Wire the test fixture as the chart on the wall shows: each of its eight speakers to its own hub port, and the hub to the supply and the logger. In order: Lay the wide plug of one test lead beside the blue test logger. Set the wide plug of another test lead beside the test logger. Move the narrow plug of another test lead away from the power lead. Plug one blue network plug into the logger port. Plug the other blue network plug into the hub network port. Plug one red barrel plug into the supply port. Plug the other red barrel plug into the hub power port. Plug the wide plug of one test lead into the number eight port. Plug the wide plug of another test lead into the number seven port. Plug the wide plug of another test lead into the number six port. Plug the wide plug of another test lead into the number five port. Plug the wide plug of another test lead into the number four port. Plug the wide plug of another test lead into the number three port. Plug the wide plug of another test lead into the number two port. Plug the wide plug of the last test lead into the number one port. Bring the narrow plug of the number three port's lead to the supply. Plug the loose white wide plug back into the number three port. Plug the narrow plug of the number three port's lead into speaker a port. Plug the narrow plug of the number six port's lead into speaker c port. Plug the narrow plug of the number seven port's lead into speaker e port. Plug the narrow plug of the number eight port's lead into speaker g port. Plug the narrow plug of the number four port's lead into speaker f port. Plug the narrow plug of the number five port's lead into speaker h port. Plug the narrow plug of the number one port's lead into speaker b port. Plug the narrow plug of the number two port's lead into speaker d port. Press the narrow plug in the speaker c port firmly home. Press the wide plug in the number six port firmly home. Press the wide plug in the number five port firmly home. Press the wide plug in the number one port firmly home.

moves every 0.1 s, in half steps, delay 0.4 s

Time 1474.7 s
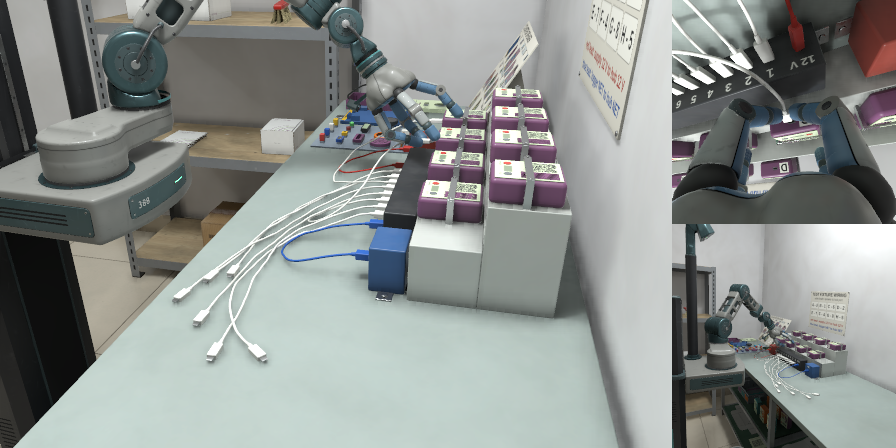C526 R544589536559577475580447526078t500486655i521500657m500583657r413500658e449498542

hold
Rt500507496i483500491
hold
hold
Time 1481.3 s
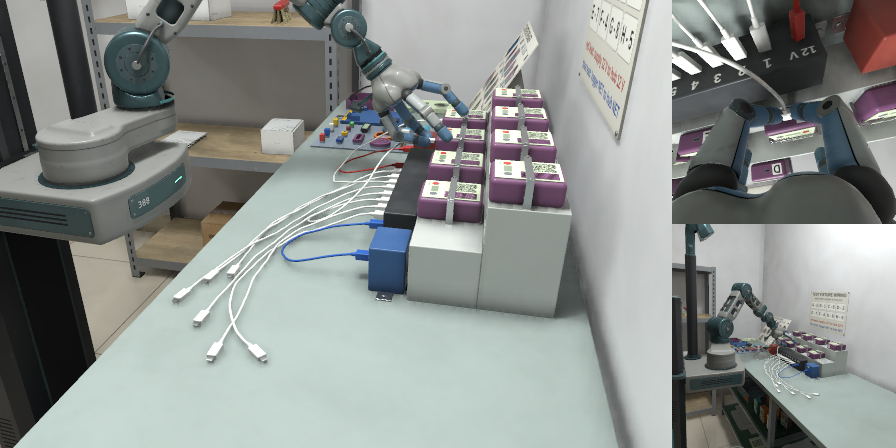C526 R548589535562577485576444532078t500486655i522500657m500583657r413500658e450497537

Rt500518494i487500496
R506500492
Rt500512495i483500493
Rt500505498i481501492
Rt500501500i481502492
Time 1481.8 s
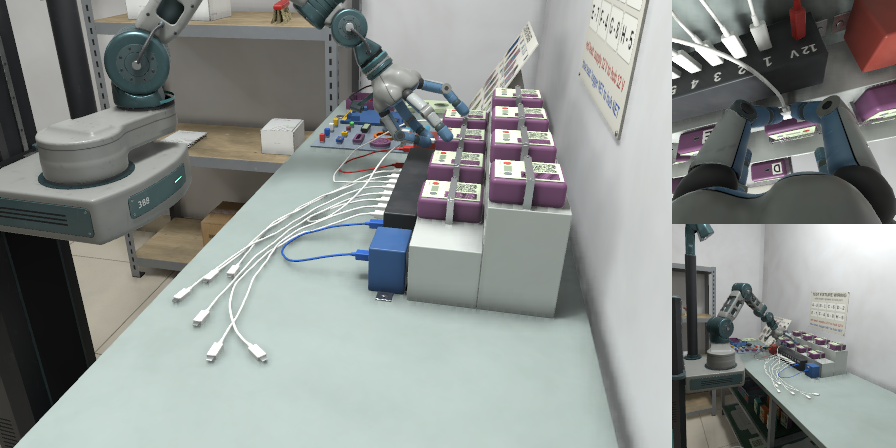C526 R548589534562576484576444532076t500487657i524500659m500583657r413500658e450497537

Rt500499501i481503493
hold
hold
hold
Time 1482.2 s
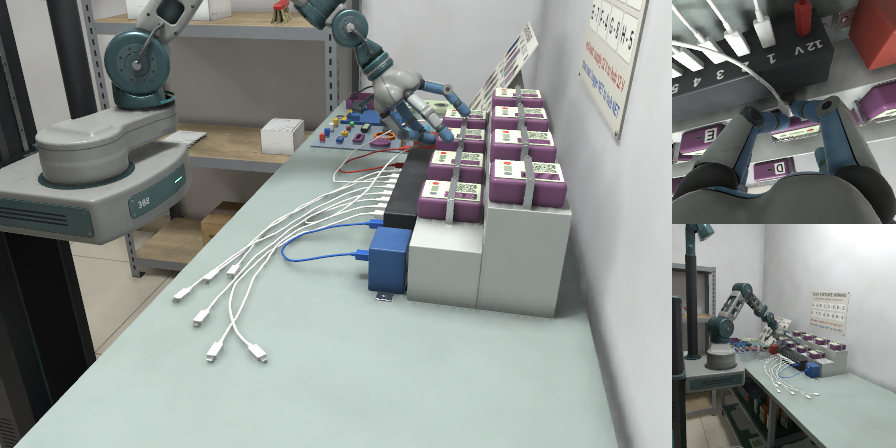C526 R548589533562577484577444532067t500497654i525500660m500583657r413500658e451497536

Rt500489503i503500500
Rt500486501i505500500
Rt500489499i507500500
Rt500488499i504500500
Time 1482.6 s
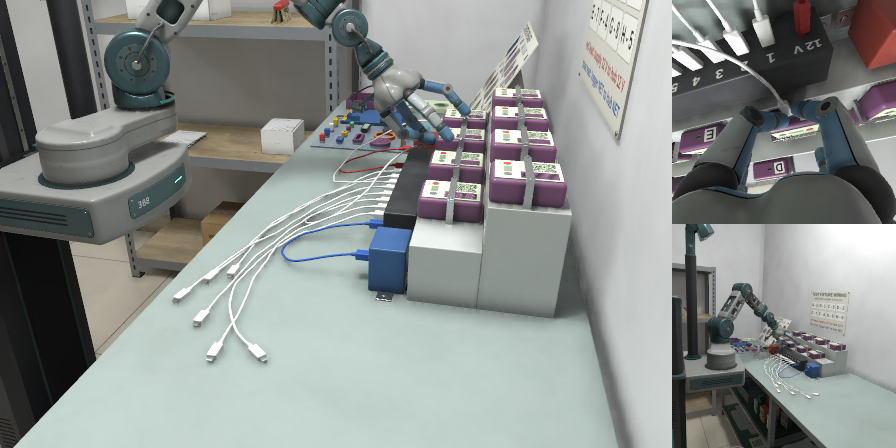C526 R549589533562576484577444532068t500496655i525500660m500583657r413500658e451497536

Rt500494502i500500499
Rt500499503i499500498
Rt500504502i500500498
hold
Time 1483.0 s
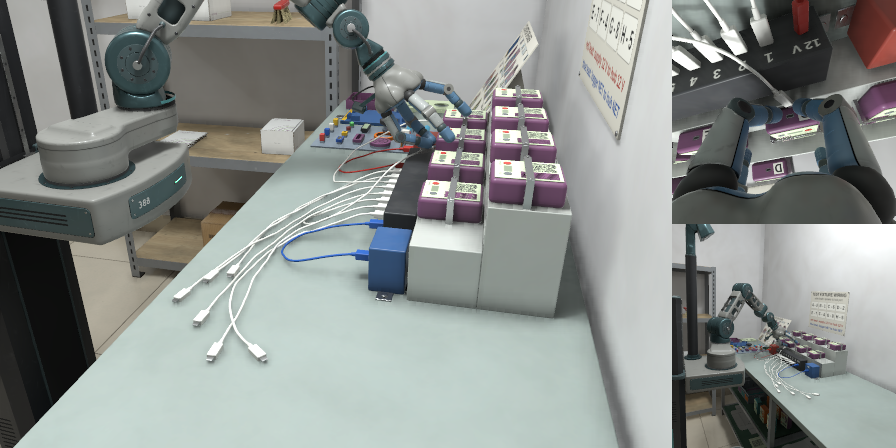C526 R549589534563576484576444532080t500483655i530500660m500583657r413500658e451497536

hold
hold
Rt500488500
hold
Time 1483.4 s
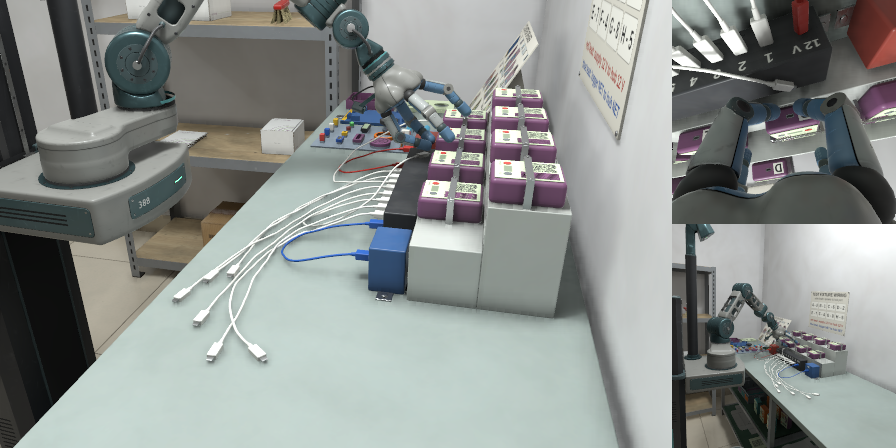C526 R549589534563576484576444532082t500482658i530500658m500583657r413500658e451497536

hold
hold
hold
hold
hold
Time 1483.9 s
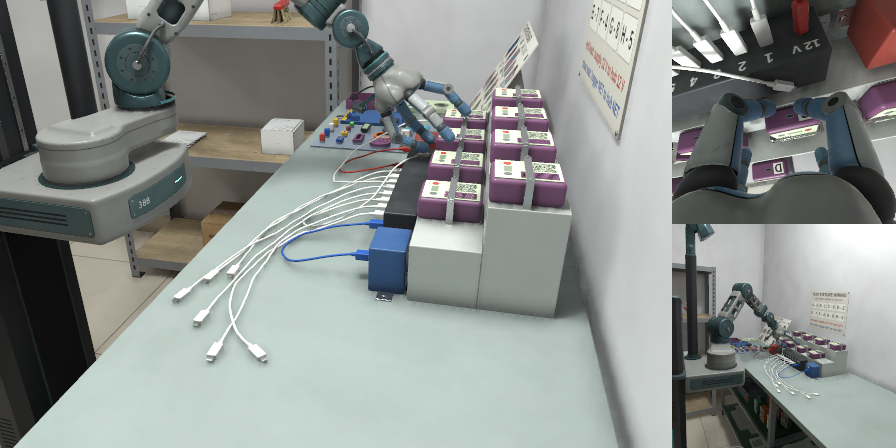C526 R549589534563576484576444532093t500471658i530500658m500583657r413500658e451497536

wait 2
R496496500
R490492502
R482488504
R477486506
R479488505
R486490502
R494496499
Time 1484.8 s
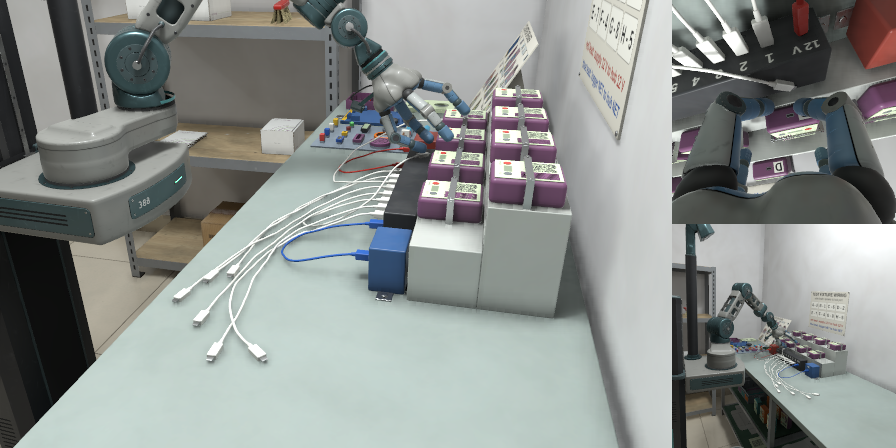C526 R548588534563576484576444532094t500470658i530500658m500583657r413500658e450496536

R498498499
hold
hold
R496496500t500506500i494500500m500488500r511500500
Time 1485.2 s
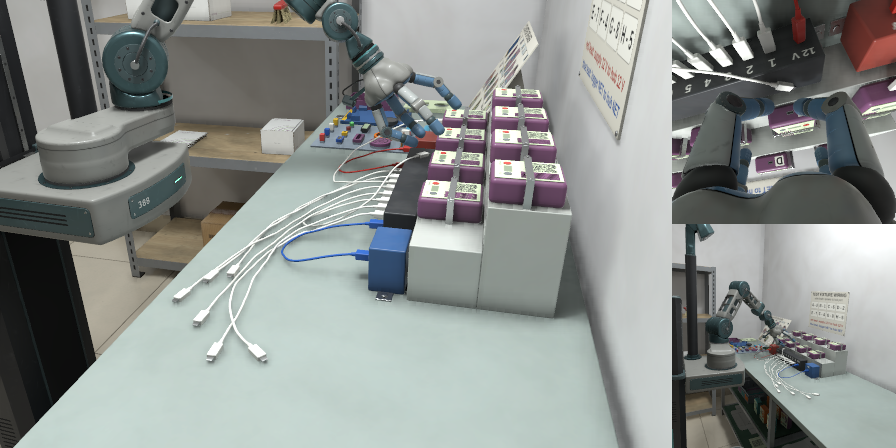C526 R544585535563576484576444532094t500470658i530500658m500583657r413500658e445494537

R489490499
R481484497499496502500t500506500i494500500m500488500r511500500
R475480496497492501500t500505500i494500500m500488500r510500500e469490495
R478484495497486501500m500488500r510500499
R486488497496478500500m500488500r510500499
